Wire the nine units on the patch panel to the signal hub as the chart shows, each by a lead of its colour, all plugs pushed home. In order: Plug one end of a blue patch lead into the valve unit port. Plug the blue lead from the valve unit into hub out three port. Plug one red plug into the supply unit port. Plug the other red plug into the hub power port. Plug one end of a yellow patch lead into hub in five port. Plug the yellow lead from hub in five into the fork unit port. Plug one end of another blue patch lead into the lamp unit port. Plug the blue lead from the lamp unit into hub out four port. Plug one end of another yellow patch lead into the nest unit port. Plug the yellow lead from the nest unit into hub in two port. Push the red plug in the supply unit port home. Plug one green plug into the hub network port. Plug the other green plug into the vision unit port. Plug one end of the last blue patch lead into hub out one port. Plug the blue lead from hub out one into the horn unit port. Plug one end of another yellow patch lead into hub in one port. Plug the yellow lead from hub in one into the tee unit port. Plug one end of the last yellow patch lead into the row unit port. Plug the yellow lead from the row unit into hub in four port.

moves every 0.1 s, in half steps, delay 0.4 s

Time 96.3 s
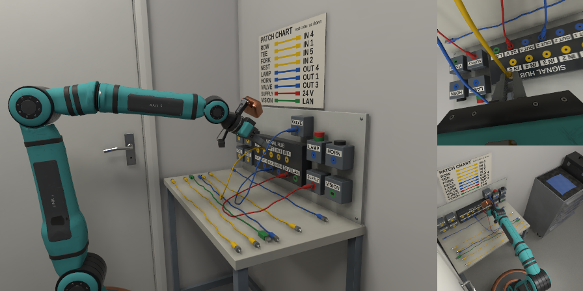C510 R543552519576561524468502595012

R504504502
hold
hold
R498498500
hold
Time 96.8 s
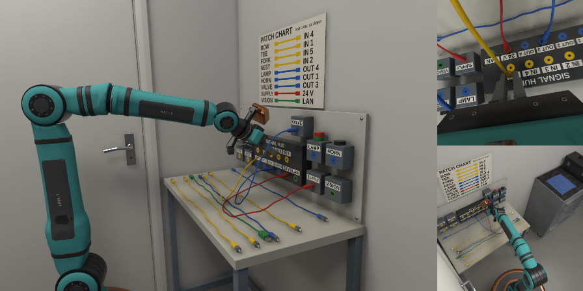C510 R548557521574561529463501593012

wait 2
R508514502502500498500
R516532507504500496500
R526542509504500494500
R530540509
R528526509502500496500
R526516509
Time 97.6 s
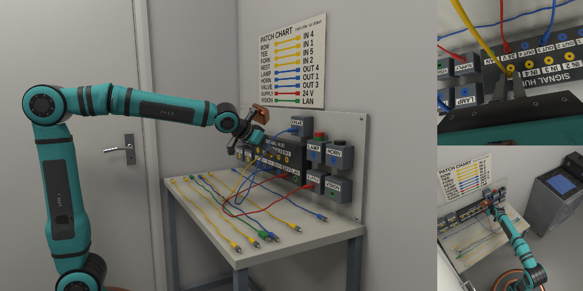C510 R548557521574560529463501593012

R524504509
R520500509
R520498509
R518498509
R520500509
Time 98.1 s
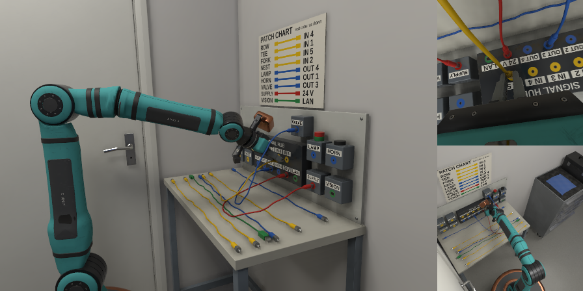C510 R554564523576558530463500593012

R520500509
R518500507
hold
hold
hold
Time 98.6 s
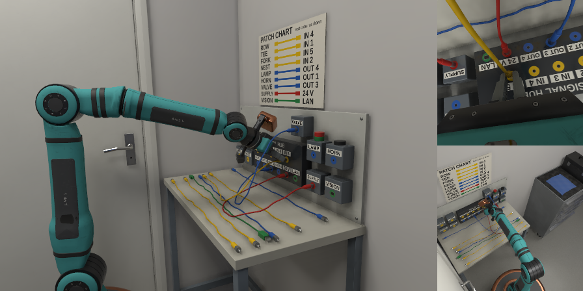C510 R557564524575558530463500593012

hold
hold
R508498504
R502498502
R498498500
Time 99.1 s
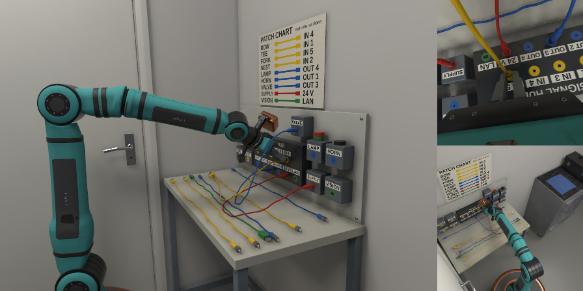C510 R557564524575559530463500593012

R494498498
hold
hold
R494498500
hold
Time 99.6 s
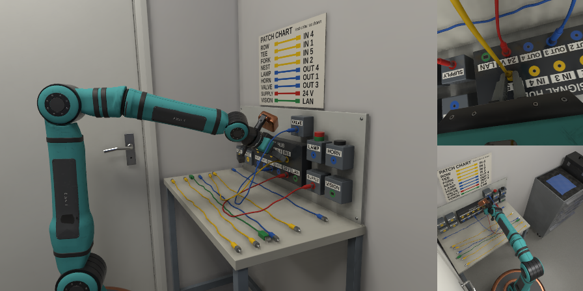C510 R557564524575558530463500593012

hold
hold
hold
hold
hold
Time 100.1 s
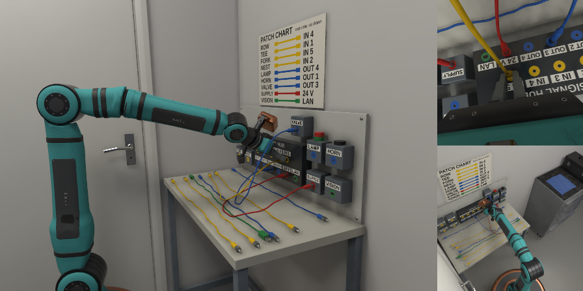C510 R557564524576557530463500593012

hold
hold
hold
hold
hold
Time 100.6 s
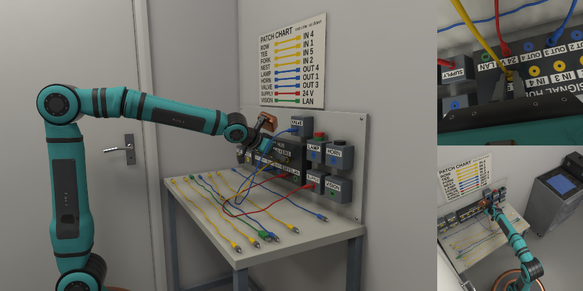C510 R557564524576557530463500593012

hold
hold
hold
hold
hold
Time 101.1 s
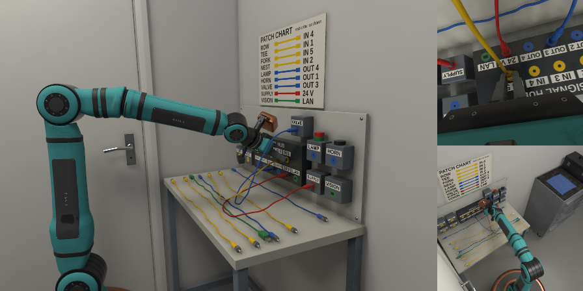C510 R557564524576557530463500593012

hold
hold
hold
hold
hold
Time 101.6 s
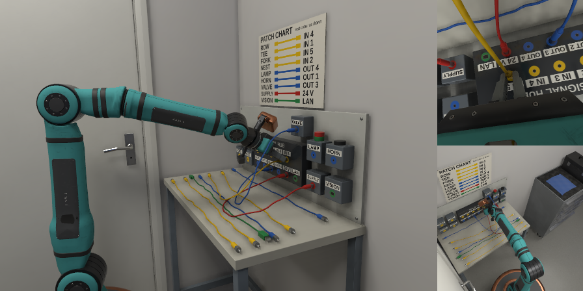C510 R557564524576557530463500593012

hold
hold
hold
hold
hold
